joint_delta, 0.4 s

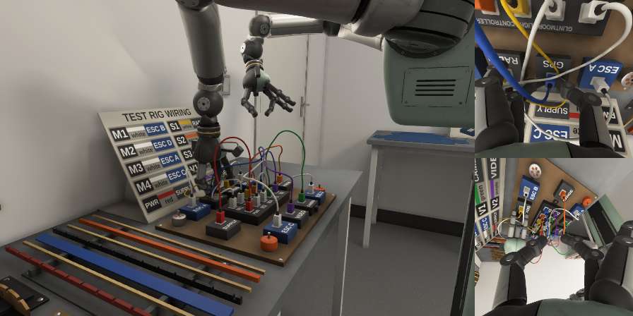R joints 115 33 -114 91 -70 50 -62, 500 -116 253, -34 37 -86, -82 -57 8, 21, tips 0 -20 145, 23 101 130, 0 19 147, -23 101 131. L joints 104 25 -123 99 -58 7 73, 534 124 56, 3 -5 -100, 0 100 -5, 8, tips 0 9 142, 23 -78 145, 0 -17 147, -23 -79 145. Torso joints 723. Base. Camera 73 780 317, 49 -85 -21, -87 -50 0

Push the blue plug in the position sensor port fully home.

R501501501501500500501499t500500500i500501499m500500500r500502498 L500499500501496500502510t500514502i500478487m500497500r500481489 B500500500
